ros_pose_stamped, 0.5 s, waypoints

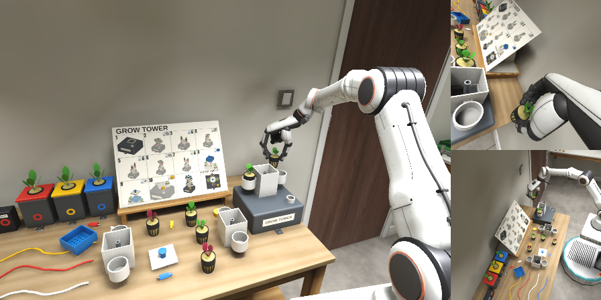R 775 -3 180, 0 0 -100, 62 78 0, 37, tips 21 36 177, 34 94 179, 9 94 178, -14 59 80, -31 59 72. Base. Camera -140 394 616, 90 -17 -39, -17 -98 3
pose: {position: {x: 0.7748, y: -0.0026, z: 0.1800}, orientation: {x: -0.331, y: -0.944, z: -0.002, w: 0.000}}
gripper: {position: 0.0367}
thumb: {thumb_x: 0.0205, thumb_y: 0.0358, thumb_z: 0.1766}
index: {index_x: 0.0337, index_y: 0.0938, index_z: 0.1787}
middle: {middle_x: 0.0090, middle_y: 0.0938, middle_z: 0.1781}
ring: {ring_x: -0.0141, ring_y: 0.0595, ring_z: 0.0797}
little: {little_x: -0.0312, little_y: 0.0591, little_z: 0.0722}
base: {forward: 0.0000, left: 0.0000, turn_left: 0.000}

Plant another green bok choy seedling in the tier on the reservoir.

pose: {position: {x: 0.7187, y: 0.0012, z: 0.2209}, orientation: {x: -0.508, y: -0.862, z: -0.002, w: -0.001}}
gripper: {position: 0.0221}
thumb: {thumb_x: 0.0218, thumb_y: 0.0438, thumb_z: 0.1751}
index: {index_x: 0.0328, index_y: 0.0881, index_z: 0.1774}
middle: {middle_x: 0.0090, middle_y: 0.0911, middle_z: 0.1776}
ring: {ring_x: -0.0151, ring_y: 0.0615, ring_z: 0.0787}
little: {little_x: -0.0306, little_y: 0.0592, little_z: 0.0719}
base: {forward: -0.0001, left: -0.0001, turn_left: 0.000}
